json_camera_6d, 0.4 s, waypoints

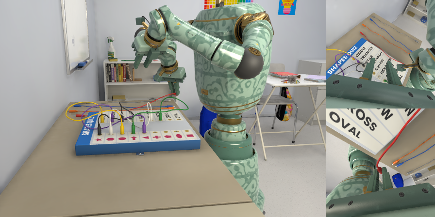R 54 -73 1208, 20 74 64, -90 -13 42, 10. L -80 -162 1005, -37 53 76, 85 -13 51, 30. Base. Camera 359, 1 -97 -26
{"right": {"position": [0.054, -0.073, 1.208], "rotation": [-0.395, 0.663, -0.636, -0.897, -0.127, 0.424], "gripper": 0.010}, "left": {"position": [-0.080, -0.162, 1.005], "rotation": [-0.369, -0.838, 0.402, 0.851, -0.131, 0.508], "gripper": 0.030}, "base": [0.000, 0.000, 0.000]}

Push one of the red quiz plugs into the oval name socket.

{"right": {"position": [0.059, -0.088, 1.179], "rotation": [-0.124, 0.495, -0.860, -0.992, -0.042, 0.119], "gripper": 0.000}, "left": {"position": [-0.080, -0.162, 1.005], "rotation": [-0.369, -0.838, 0.402, 0.851, -0.131, 0.508], "gripper": 0.030}, "base": [0.000, 0.000, 0.000]}
